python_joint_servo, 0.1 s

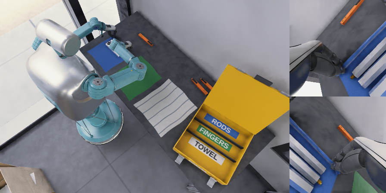R joints 75 16 -89 97 29 -86 88, 521 -17 21, 0 0 -100, 100 -7 0, 0, tips 15 41 125, 22 51 126, 5 49 124. L joints 38 25 -28 101 27 -77 14, 561 181 20, 0 0 -100, -95 31 0, 0, tips 16 -40 125, 23 -50 126, 6 -49 126. Torso joints 264. Base. Camera -86 -770 1339, 27 28 -92, 64 -77 -4
right.servo_j([1.303, 0.278, -1.545, 1.698, 0.503, -1.495, 1.536])
right.gripper.move(0.000)
right.move_thumb(0.015, 0.041, 0.125)
right.move_index(0.022, 0.051, 0.126)
right.move_middle(0.005, 0.049, 0.124)
left.servo_j([0.655, 0.437, -0.489, 1.758, 0.480, -1.337, 0.241])
left.gripper.move(0.000)
left.move_thumb(0.016, -0.040, 0.125)
left.move_index(0.023, -0.050, 0.126)
left.move_middle(0.006, -0.049, 0.126)
torso.move(0.264)
base.move(0.000, 0.000, 0.000)

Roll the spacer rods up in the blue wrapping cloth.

right.servo_j([1.313, 0.281, -1.534, 1.722, 0.516, -1.521, 1.534])
right.move_thumb(0.019, 0.072, 0.109)
right.move_index(0.019, 0.029, 0.115)
right.move_middle(0.005, 0.041, 0.119)
left.servo_j([0.667, 0.440, -0.485, 1.781, 0.483, -1.375, 0.253])
left.move_thumb(0.019, -0.072, 0.109)
left.move_index(0.018, -0.027, 0.114)
left.move_middle(0.005, -0.039, 0.120)
